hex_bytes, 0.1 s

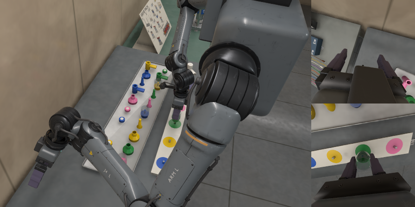R 183 926 924, 0 100 0, 25 0 97, 41. L -286 788 491, -41 88 -25, 8 31 95, 94. Base. Camera 1010, 6 68 73, 100 -9 0

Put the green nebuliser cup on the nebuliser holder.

8037FA834800800800ABB800800800800800800000800800800
